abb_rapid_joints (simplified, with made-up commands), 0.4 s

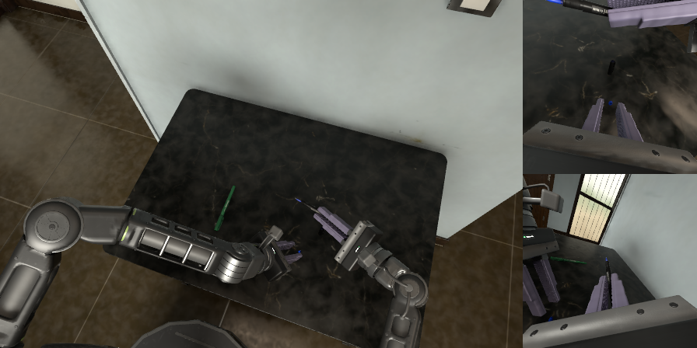R joints 78 98 101 82 129 -65 -111, 621 -278 152, 49 84 -24, 75 -26 60, 9. L joints -6 72 42 95 70 -42 68, 535 -233 47, 44 -39 -81, -66 -75 1, 26. Torso joints 518. Camera 297 -273 1010, 40 18 -90, 33 -94 -4
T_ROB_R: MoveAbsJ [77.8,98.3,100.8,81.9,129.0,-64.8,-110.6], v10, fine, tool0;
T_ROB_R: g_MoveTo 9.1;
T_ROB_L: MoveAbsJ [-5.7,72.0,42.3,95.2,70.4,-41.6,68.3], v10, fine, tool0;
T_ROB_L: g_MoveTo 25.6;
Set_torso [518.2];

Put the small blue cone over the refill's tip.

T_ROB_R: g_MoveTo 0.0;
T_ROB_L: MoveAbsJ [-6.7,74.4,41.3,92.1,69.4,-40.6,67.7], v50, fine, tool0;
